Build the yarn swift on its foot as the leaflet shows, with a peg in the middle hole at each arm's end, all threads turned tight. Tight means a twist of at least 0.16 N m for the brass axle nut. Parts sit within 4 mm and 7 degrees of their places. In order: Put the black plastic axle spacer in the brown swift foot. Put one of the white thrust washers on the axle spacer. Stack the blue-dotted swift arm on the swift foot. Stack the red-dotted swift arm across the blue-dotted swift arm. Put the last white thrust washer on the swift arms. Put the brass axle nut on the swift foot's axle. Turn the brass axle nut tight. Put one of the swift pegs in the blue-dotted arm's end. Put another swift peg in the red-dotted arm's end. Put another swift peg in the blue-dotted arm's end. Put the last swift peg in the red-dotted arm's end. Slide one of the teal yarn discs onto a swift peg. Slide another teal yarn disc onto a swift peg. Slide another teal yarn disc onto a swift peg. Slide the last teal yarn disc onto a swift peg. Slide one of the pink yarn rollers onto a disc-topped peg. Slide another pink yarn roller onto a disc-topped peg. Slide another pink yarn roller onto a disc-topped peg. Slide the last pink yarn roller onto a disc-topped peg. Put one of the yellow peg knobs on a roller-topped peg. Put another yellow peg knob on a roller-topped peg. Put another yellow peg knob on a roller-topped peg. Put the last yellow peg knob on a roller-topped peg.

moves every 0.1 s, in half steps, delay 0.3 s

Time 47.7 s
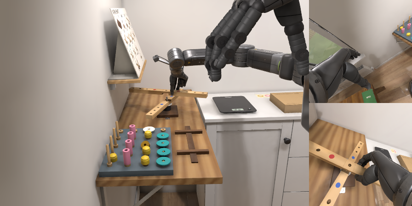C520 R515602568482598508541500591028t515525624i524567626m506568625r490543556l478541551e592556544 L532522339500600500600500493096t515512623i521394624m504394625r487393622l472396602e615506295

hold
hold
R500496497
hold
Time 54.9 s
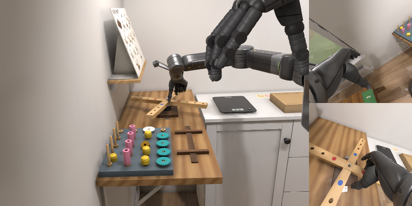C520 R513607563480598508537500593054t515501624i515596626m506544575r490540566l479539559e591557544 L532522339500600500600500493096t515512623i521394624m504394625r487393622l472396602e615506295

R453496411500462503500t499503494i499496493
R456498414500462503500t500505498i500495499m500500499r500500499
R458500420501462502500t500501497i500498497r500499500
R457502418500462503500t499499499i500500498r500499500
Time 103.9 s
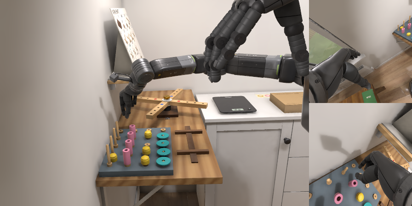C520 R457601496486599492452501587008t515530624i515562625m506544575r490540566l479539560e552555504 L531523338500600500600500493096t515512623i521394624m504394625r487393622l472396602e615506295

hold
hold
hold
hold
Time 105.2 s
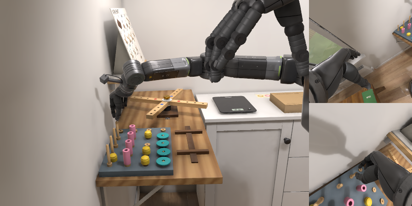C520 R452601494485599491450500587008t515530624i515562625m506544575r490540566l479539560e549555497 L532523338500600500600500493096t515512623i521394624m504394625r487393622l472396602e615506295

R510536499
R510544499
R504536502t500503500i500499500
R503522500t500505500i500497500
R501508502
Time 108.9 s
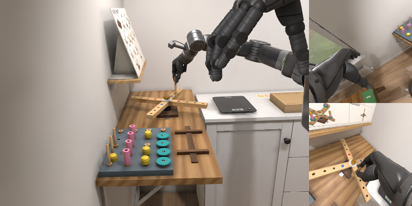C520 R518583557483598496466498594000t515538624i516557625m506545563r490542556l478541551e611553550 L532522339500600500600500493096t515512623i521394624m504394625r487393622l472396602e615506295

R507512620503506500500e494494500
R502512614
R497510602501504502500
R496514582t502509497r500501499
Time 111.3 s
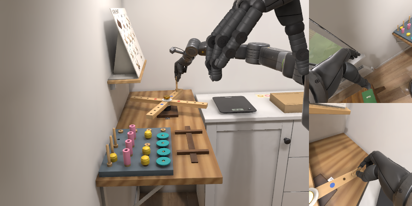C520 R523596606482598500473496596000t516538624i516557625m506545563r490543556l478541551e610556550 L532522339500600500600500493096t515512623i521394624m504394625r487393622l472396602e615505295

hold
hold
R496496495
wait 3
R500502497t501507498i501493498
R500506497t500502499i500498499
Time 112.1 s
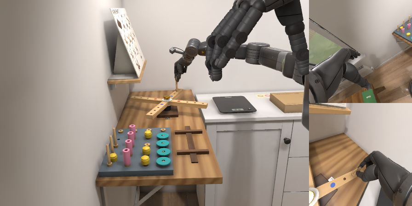C520 R522596606482598500473495596000t516538624i516557625m506545563r490543556l478541551e610556550 L532522339500600500600500493096t515512623i521394624m504394625r487393622l472396602e615505295

Rt500499500i500501500
Rt500499500i500501500
R499496498t500498500i500502500
R500490497t500498500i499502500
R500468497t500498500i499502500
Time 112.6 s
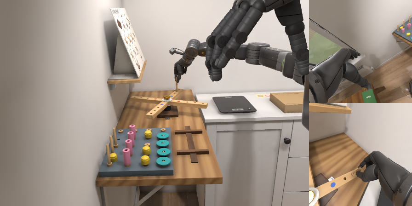C520 R522597606482598500473495596000t515536624i516558625m506545563r490543556l478541551e610556550 L532522339500600500600500493096t515512623i521394624m504394625r487393622l472396602e615505295

R502448490t500497500m500499503r500498502l500499501
R511450457500498500500t500497500i500502500r500499503l500499503
R521468417m500499507r500498507l501497504
R520486388500496500500m500500505l501499505
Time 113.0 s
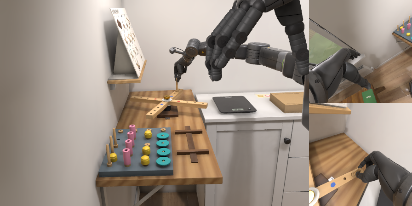C520 R523594606482598500474495596004t515534624i516560625m506545563r490543556l478541551e610555550 L532522339500600500600500493096t515512623i521394624m504394625r487393622l472396602e615505295

R507496379499496498500m500500503
R492502376499494498500m500500502r500500502l501500503
R480506378499494498500m500500502r500500502l500500502
R470508378499494498500r500500502l500500502
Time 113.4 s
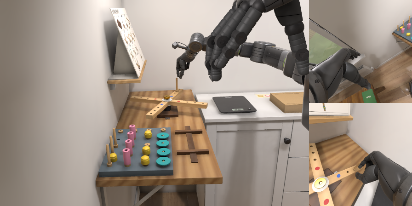C520 R526589590482598500472495596007t515531624i516562625m507544570r490540562l479539556e619555551 L532522339500600500600500493096t515512623i521394624m504394625r487393622l472396602e615505295

R463508379497494497500m500500502r500500502e461492494 Le500502500
R458506383496492498500m500500502e451488495
R454506387497492500500r500500501e441486490
R448508387497492500500i500501500m500500502
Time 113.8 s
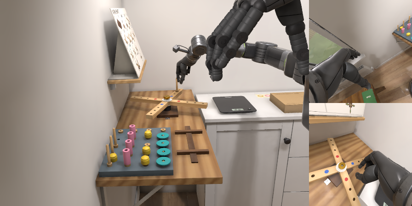C520 R522590566482598499468495595007t515531624i516562625m507544571r490540565l478539559e615555551 L532522339500600500600500493096t515512623i521394624m504394625r487393622l472396602e615505295

R444506390499494498500
R439508392499494498500
R437508396499492498500
R434508398497492500500
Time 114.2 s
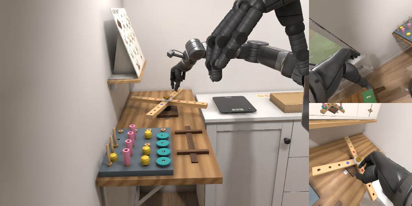C520 R514591547483598497464497593007t515531624i516563625m507544573r490540566l478539559e607553549 L532522339500600500600500493096t515512623i521394624m504394625r487393622l472396602e615506295

R432508398498492501500
R429508401498494501500
R426508403500492500500
R422508409499492498500
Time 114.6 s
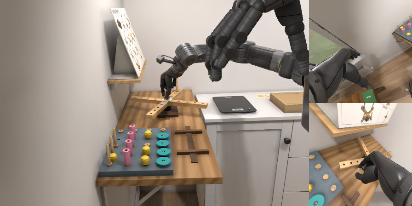C520 R502593526484599495459498591007t515531624i516563625m507544574r490540566l478539559e590552543 L532522338500600500600500493096t515512623i521394624m504394625r487393622l472396602e615506295

R421508410
R419508414498494501500
R416508414498494501500
R412510418498494501500
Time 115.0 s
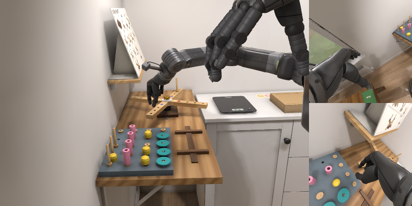C520 R487595506485599494455499589007t515531624i516563625m507544574r490540566l478539559e572551531 L532523338500600500600500493096t515512623i521394624m504394625r487393622l472396602e615506295

R411512423498496501500
R416514435500496503500
R425512446501496502500
R445514463
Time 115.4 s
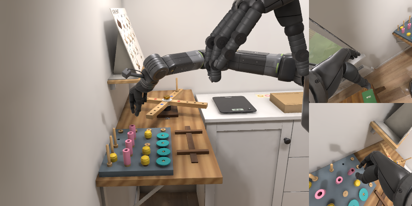C520 R468597487485599492451500587007t515531624i516563625m507544574r490540566l478539559e554552508 L532523338500600500600500493096t515512623i521394624m504394625r487393622l472396602e615506295

R463514479
R482510494
hold
R503498503498500501500
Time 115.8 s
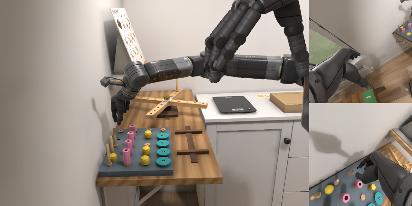C520 R454601476486599492449500586007t515531624i516563625m507544574r490540566l478539559e547555490 L531523338500600500600500493096t515512623i521394624m504394625r487393622l472396602e615506295

hold
hold
R501516504
R502534506
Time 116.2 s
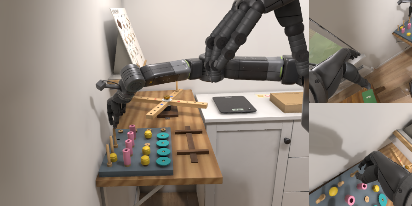C520 R453602476485599491450500586007t515531624i516563625m507544574r490540566l478539559e547555489 L532523338500600500600500493096t515512623i521394624m504394625r487393622l472396602e615506295

R504542507
R502534506t500502500i500499500
R503520503t500504500i500497500
R503510500
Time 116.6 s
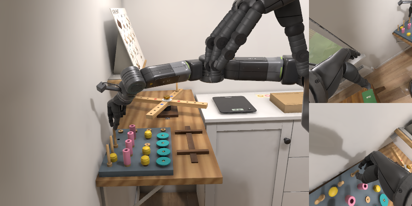C520 R453605476485599491449500586007t515531624i516563625m507544574r490540566l478539559e547557489 L531523338500600500600500493096t515512623i521394624m504394625r487393622l472396602e615506295

Rt500504500i500497500
Rt500503500i500497500
Rt500503500i500497500
Rt500503500i500496500
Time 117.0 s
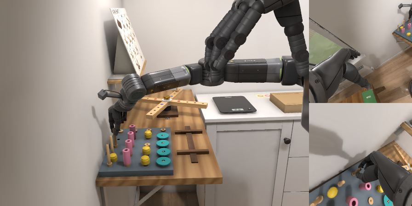C520 R453610477485599491449500586003t515535624i516561625m507544574r490540566l478539559e547559489 L532523338500600500600500493096t515512623i521394624m504394625r487393622l472396602e615506295

Rt500502499i500498499
Rt500506498i501494498m500500498r500500498l501500499
R503498503t501511496i502490496m500500497r500500497l501500497
R505498506
Rm500500497r500500497
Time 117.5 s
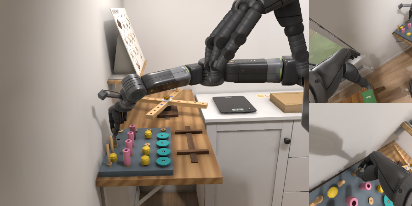C520 R453610477485599491450500586000t515537624i516559626m507544574r490540566l478539559e547559489 L531523338500600500600500493096t515512623i521394624m504394625r487393622l472396602e615506295

Rm500500497r500500497l501501498
Rm500500497l501501498
Rm500500497r500500497l500500498
Rm500500497l500500498
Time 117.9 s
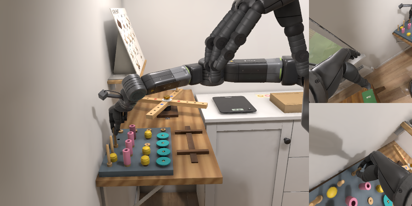C520 R453610477485599491449500586000t515538624i516558625m507544571r490540563l479539556e547559490 L531523338500600500600500493096t515512623i521394624m504394625r487393622l472396602e615506295

R501490502
R503476503m500500497r500501498l500501498
R503464503
R504460502m500500497r500501498
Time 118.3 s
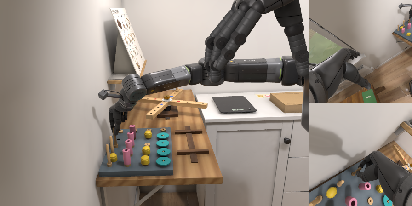C520 R453610477485599491450500586000t515538624i516558625m507544567r490540559l479540554e547559490 L531523338500600500600500493096t515512623i521394624m504394625r487393622l472396602e615506295

R504454502
R505440503500498500500m500501498r500501499l500501499
R519426510
R542418525
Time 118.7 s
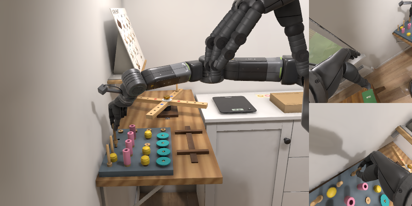C520 R453604477485598491450500586000t515538624i516558625m507544564r490541557l478541552e547555491 L532523338500600500600500493096t515512623i521394624m504394625r487393622l472396602e615506295

R563422543r499501499
R582440559500498500500
R591458570
R595474574500498500500
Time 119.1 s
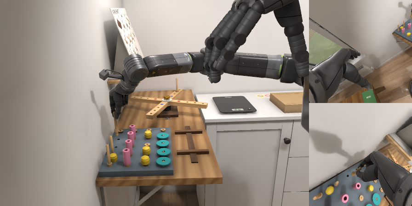C520 R456592479485599491449500586000t515538624i516558625m507545562r490542557l478542551e549550496 L531523338500600500600500493096t515512623i521394624m504394625r487393622l472396602e615506295

R594480577500498500500
R594486577500496500500
R593490578
R593494578500496500500
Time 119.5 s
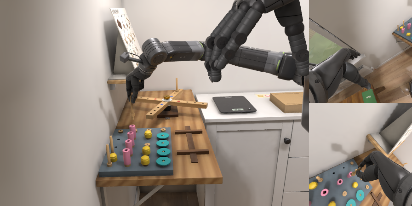C520 R473583491484598492448499585000t515538624i516558625m507545562r490542556l478542551e560545517 L532523338500600500600500493096t515512623i521394624m504394625r487393622l472396602e615506295

R591494580
R590494581502498499500
R589496580502498499500
R589498580
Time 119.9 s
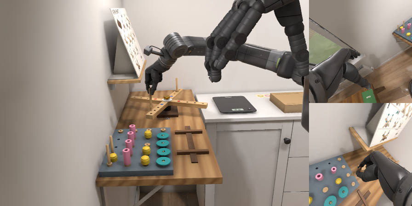C520 R491581507484598492446498584000t515538624i516558625m507545562r490542556l478542551e577546534 L532523338500600500600500493096t515512623i521394624m504394625r487393622l472396602e615506295

R588498582500496500500
R586500582
R584502583
R584504583502498499500
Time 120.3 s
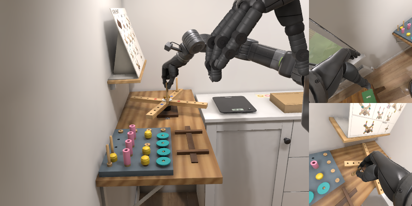C520 R511580525484598492445498583000t515538624i516558625m507545562r490542556l478542551e602550548 L532523338500600500600500493096t515512623i521394624m504394625r487393622l472396602e615506295

R583506585
R580510584502498499500
R571516581500498500500
R557528573
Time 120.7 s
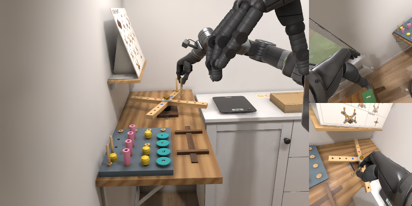C520 R528581541484598492443497582000t515538624i516558625m507545562r490542556l478542551e624555552 L532522339500600500600500493096t515512623i521394624m504394625r487393622l472396602e615506295

R538538554
R516540528t502510497r500501500
R501530510e513508500
R496516501e504506502
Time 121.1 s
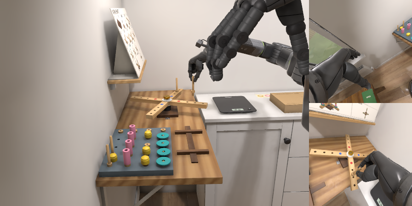C520 R541585557484598492442497581000t515538624i516558625m507545562r490542556l478542551e640559551 L532522339500600500600500493096t515512623i521394624m504394625r487393622l472396602e615506295

Re501504502
hold
hold
hold
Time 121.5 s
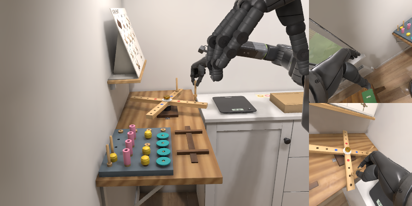C520 R542590559484598492442497581000t516538624i516558625m507545562r490543556l478542551e642560550 L532522339500600500600500493096t515512623i521394624m504394625r487393622l472396602e615506295

hold
R496500498
R493500495
hold
hold
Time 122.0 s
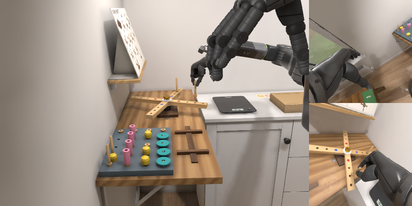C520 R542590559484598492442497582000t516538624i516558625m507545562r490543556l478542551e642560550 L532522339500600500600500493096t515512623i521394624m504394625r487393622l472396602e615506295

hold
R498500494
R499502490
R499506493
R499510496
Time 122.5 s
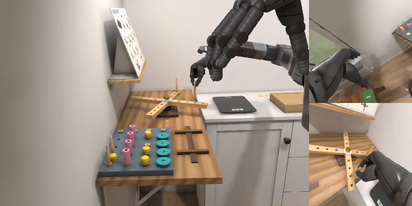C520 R542590559484598492442497582000t516538624i516558625m507545562r490543556l478542551e641560550 L532522339500600500600500493096t515512623i521394624m504394625r487393622l472396602e615506295

R499514498
R499518498500498500500
R499522498
R499520498
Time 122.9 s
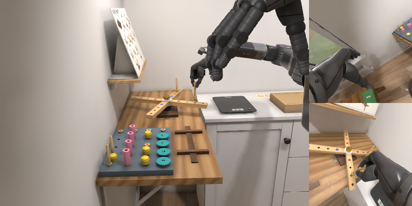C520 R542592558484598492442497582000t516538624i516558625m507545562r490543556l478542551e641560550 L532522339500600500600500493096t515512623i521394624m504394625r487393622l472396602e615506295

R499512498
hold
hold
hold
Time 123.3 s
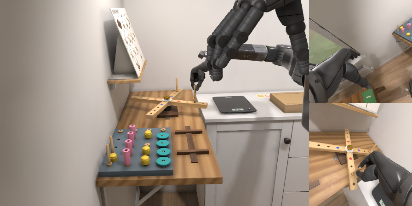C520 R542596558484598492442497581000t516538624i516558625m507545562r490543556l478542551e642560550 L532522339500600500600500493096t515512623i521394624m504394625r487393622l472396602e615506295

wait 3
Rt501509497
R497504500t500504499i500496499
R497508500t500499500i500501500
hold
R499500498t500498500i500501500
R499496498t500498500i500502500
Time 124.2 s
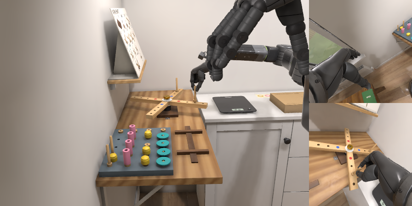C520 R542597558484598492442497581000t516538624i516558625m507545562r490543556l478542551e642560550 L532522339500600500600500493096t515512623i521394624m504394625r487393622l472396602e615506295

R499490498t500498500i500502500
R499470498t500497500m500500501r500499501l500500501
R494450492t500497500m500499505r500498503l501498503
R469450466i499501500m500499504r500497505l501498505
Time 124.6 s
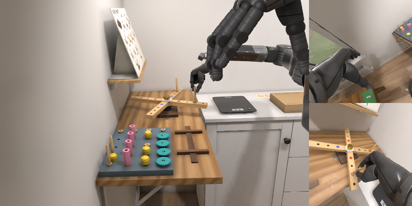C520 R542597558484598492442497581003t516535624i516560625m507545562r490543556l478542551e642560550 L532522339500600500600500493096t515512623i521394624m504394625r487393622l472396602e615506295

R440468436t499498500m499499507r500499506l500499503
R419486414r500499504l500500502
R412498409t500499500r500500504l500500502
R414504408m500500502r500500502e390478497
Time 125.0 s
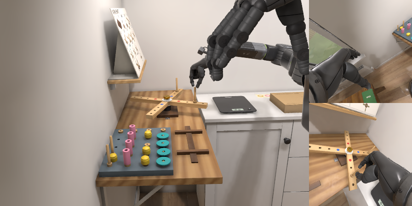C520 R539589554484598492442497581006t515532624i516562625m507544566r490541560l479540555e635558551 L532522339500600500600500493096t515512623i521394624m504394625r487393622l472396602e615506295

R417506408m500500502r500500502e390476488
R417504408m500500502r500500502l500500502e389474481
R417508408499500498500m500500502
R415506409m500500502
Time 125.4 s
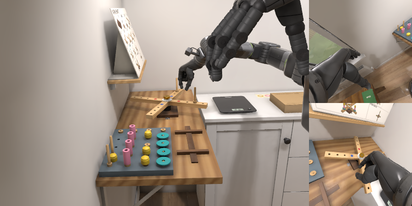C520 R522589537484598492442497581007t515531624i515563625m506543571r490540564l478540557e614554551 L532522339500600500600500493096t515512623i521394624m504394625r487393622l472396602e615505295

R416506411l501500501
R418508410
R418510410l501499501
R418508410
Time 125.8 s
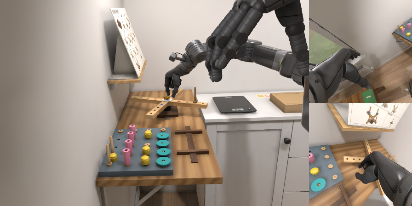C520 R508590521485598491442498581007t515531624i515563625m506543573r490540566l478540559e597551546 L532523338500600500600500493096t515512623i521394624m504394625r487393622l472396602e615506295

R418508410
R418508410498500501500
R418510410
R419510411
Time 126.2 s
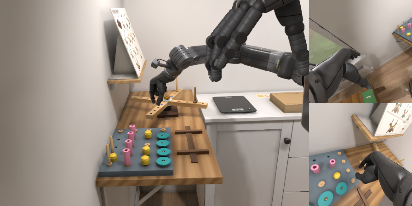C520 R491592503485599491442498581007t515531624i515563625m506543574r490540566l479539560e577550534 L532522338500600500600500493096t515512623i521394624m504394625r487393622l472396602e615506295

R419512411500500500500
R419512411
R421512413
R429514419498500501500
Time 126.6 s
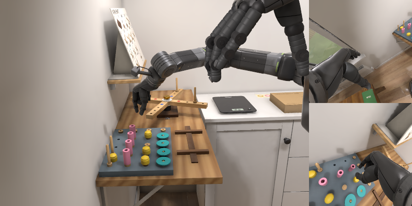C520 R473595483485598491442499581007t515531624i515563625m506543574r490540566l479539560e556550512 L532523338500600500600500493096t515512623i521394624m504394625r487393622l472396602e615506295

R437516433
R454518452
R473520471
R489512491
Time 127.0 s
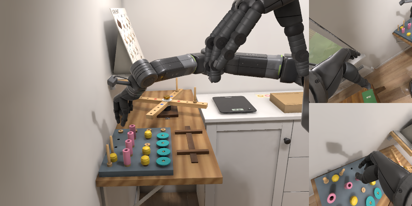C520 R459598468486599490442500581007t515531624i515563625m506543574r490540566l479539560e548552494 L531523338500600500600500493096t515512623i521394624m504394625r487393622l472396602e615506295

R497504500
hold
hold
hold
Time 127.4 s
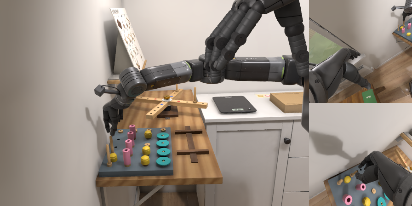C520 R452602460486599490442500581007t515531624i515563625m506543574r490540566l479539560e545555481 L531523338500600500600500493096t515512623i521394624m504394625r487393622l472396602e615506295

hold
hold
R505496503
R507496505
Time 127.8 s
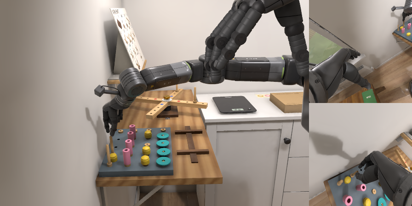C520 R452602460486598490442500581007t515531624i515563625m506543574r490540566l479539560e545555481 L532523338500600500600500493096t515512623i521394624m504394625r487393622l472396602e615506295

hold
hold
hold
R500516503
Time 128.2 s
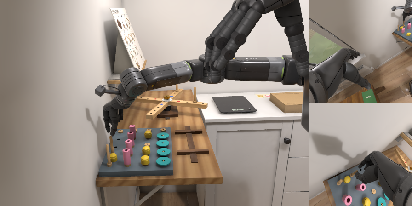C520 R453602460486598490442500581007t515531624i515563625m506543574r490540566l479539560e545554482 L532523338500600500600500493096t515512623i521394624m504394625r487393622l472396602e615506295

R501534504
R501544504
R503536503t500502500i500498500
R501522502t500504500i501496500
hold
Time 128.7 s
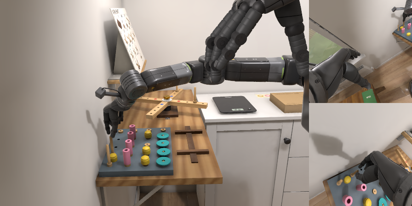C520 R452606461486598490442500581007t515531624i515563625m506543574r490540566l479539560e545557482 L532523338500600500600500493096t515512623i521394624m504394625r487393622l472396602e615506295

Rt500504500i501496500
Rt500503500i500496500
Rt500504500i500496500
Rt500501499i500498499
